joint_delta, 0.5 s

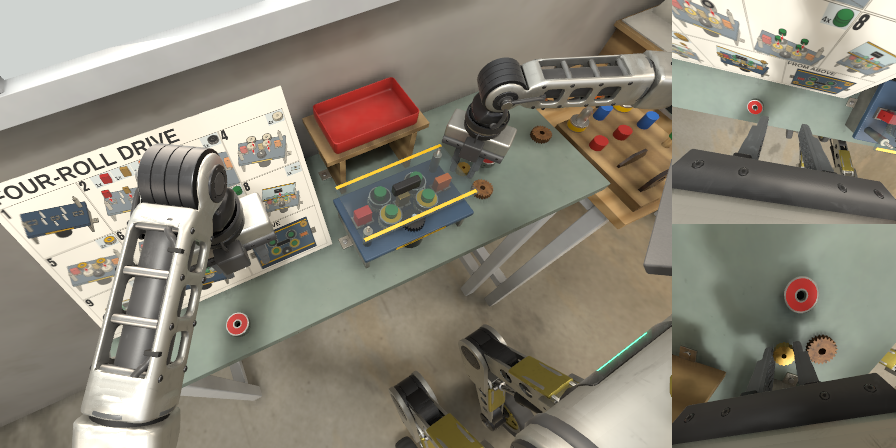R joints 94 38 -94 96 -87 88 -62, 466 -154 27, 0 0 -100, -86 -51 0, 26. L joints 108 57 -89 95 101 -105 33, 448 303 155, 1 0 -100, -11 -99 0, 43. Torso joints 323. Camera 211 267 624, 42 -20 -89, -51 -86 -4

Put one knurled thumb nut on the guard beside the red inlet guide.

R584450558463579599524474
